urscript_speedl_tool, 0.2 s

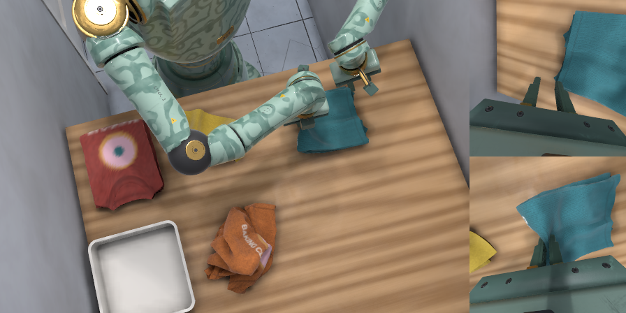R 161 1239 413, 9 100 2, 97 -9 22, 8. L 310 1221 509, 33 94 -3, -92 32 -22, 30. Base. Camera 1302, -1 97 25, 100 1 0

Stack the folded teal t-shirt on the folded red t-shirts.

speedl(in_tool([-0.003, 0.013, -0.058, 0.11, 0.01, 0.02]), a=5) # right
rq_move(245) # right
speedl(in_tool([0.000, 0.000, 0.000, 0.00, 0.00, 0.00]), a=5) # left
rq_move(186) # left
set_base([0.000, 0.000, 0.00])
